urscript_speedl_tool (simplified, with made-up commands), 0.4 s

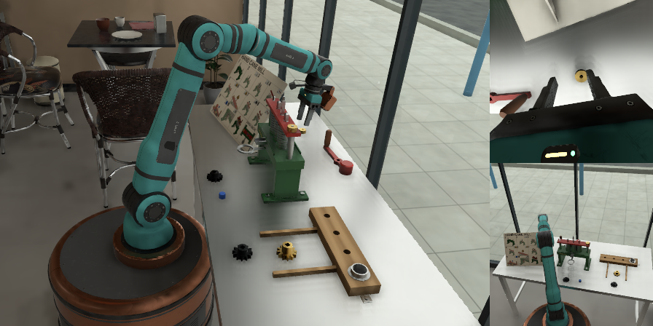R 277 743 1657, -17 98 -9, -33 3 94, 56. Base. Camera 810, 2 50 87, 100 -5 0

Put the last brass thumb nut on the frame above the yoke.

speedl(in_tool([-0.027, 0.032, 0.026, 0.00, 0.01, -0.17]), a=5)
rq_move(126)
set_base([0.000, 0.000, 0.000])
